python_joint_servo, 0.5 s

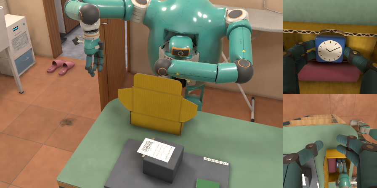R joints 93 70 -59 94 100 -104 -134, 483 -273 225, -1 0 -100, -100 -1 1, 25, tips 0 -22 145, 12 21 146, -12 21 146. L joints 84 29 -69 95 78 -92 -9, 424 -5 25, 0 0 -100, 0 100 0, 52, tips 0 35 145, 12 -34 147, -12 -34 147. Torso joints 473. Base. Camera 1378 205 844, -77 -24 -59, -31 95 1
right.servo_j([1.625, 1.228, -1.022, 1.635, 1.749, -1.821, -2.341])
right.gripper.move(0.025)
right.move_thumb(0.000, -0.022, 0.145)
right.move_index(0.012, 0.021, 0.146)
right.move_middle(-0.012, 0.021, 0.146)
left.servo_j([1.471, 0.515, -1.197, 1.663, 1.364, -1.610, -0.157])
left.gripper.move(0.052)
left.move_thumb(0.000, 0.035, 0.145)
left.move_index(0.012, -0.034, 0.147)
left.move_middle(-0.012, -0.034, 0.147)
torso.move(0.473)
base.move(0.000, 0.000, 0.000)

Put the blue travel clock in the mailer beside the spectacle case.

right.gripper.move(0.026)
right.move_index(0.012, 0.022, 0.146)
right.move_middle(-0.012, 0.022, 0.147)
left.servo_j([1.467, 0.514, -1.199, 1.657, 1.359, -1.605, -0.162])
left.gripper.move(0.063)
left.move_thumb(0.000, 0.042, 0.146)
left.move_index(0.012, -0.041, 0.147)
left.move_middle(-0.012, -0.041, 0.147)
